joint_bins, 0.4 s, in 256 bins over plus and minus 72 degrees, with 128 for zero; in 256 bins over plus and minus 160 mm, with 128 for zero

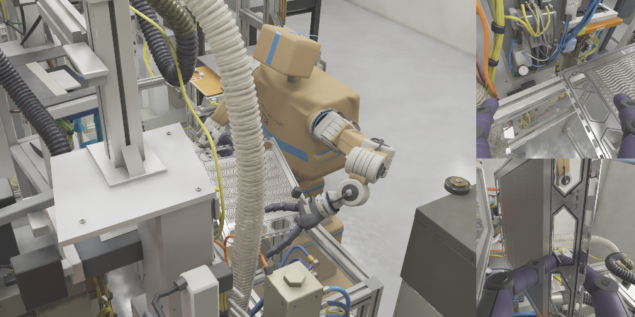R joints 48 -4 -55 97 -13 -1 42, 382 207 526, 17 91 37, -7 -36 93, 0, tips 0 -7 144, 0 6 146. L joints 145 67 -115 44 -85 43 140, 479 556 524, 68 -46 -57, -49 -86 12, 126, tips 0 75 146, 0 -74 147. Torso joints 322. Camera 1062 1417 1434, -41 -72 -56, -87 49 1

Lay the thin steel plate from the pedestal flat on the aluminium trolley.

149 118 126 108 117 123 140 0 128 127 129 128 128 128 128 128 128 128 128 128 128 255 128 128 128 128 128 128 128
